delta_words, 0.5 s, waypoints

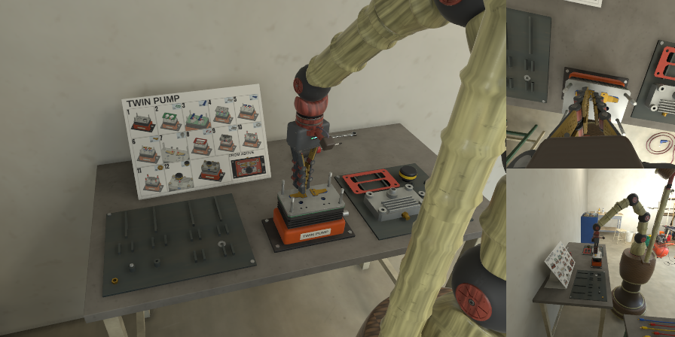R 132 634 814, 0 100 -1, 88 1 47, 7. Base. Camera 1582, 0 59 81, 100 0 0

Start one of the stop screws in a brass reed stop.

R down 5 away 2 tipaway 0 close 2 B500500500
